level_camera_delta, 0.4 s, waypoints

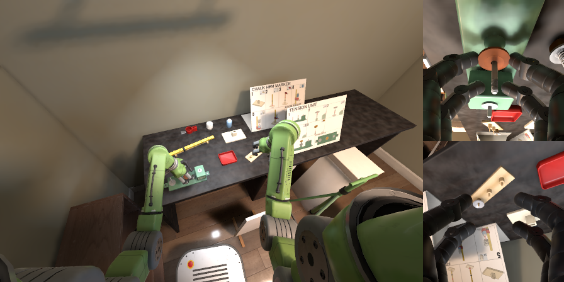R 251 594 432, 5 92 39, -99 0 13, 44, tips 18 -30 147, 18 30 146, -18 30 146, -18 -30 146. L -120 732 379, 37 92 15, -37 0 93, 29, tips 18 23 147, 18 -23 146, -18 -17 146, -18 18 145. Base. Head -8 50. Camera 781, 0 77 64, 100 0 0

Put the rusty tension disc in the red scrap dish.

R500500500t500499500i500500500m500500500r500500500 L504446502500498499485t500496499i500506499m500500500r500500500 B500500500
